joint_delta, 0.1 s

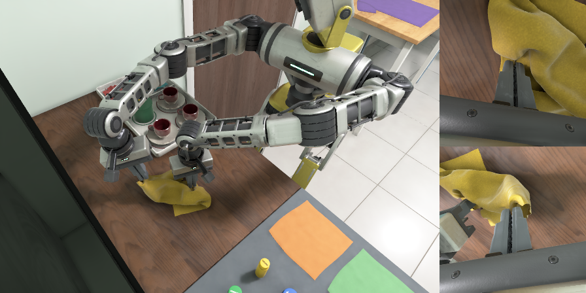R joints 92 16 -87 37 101 -101 -29, 578 -174 106, -19 15 -97, 76 -61 -24, 2. L joints 99 -13 -120 58 116 -69 124, 469 -101 13, 1 0 -100, 87 -50 1, 2. Torso joints 307. Base. Camera 813 236 750, -53 -38 -76, -63 78 5

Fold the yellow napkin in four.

R500498500495500499497502 L494498498494499500497502 B500500500
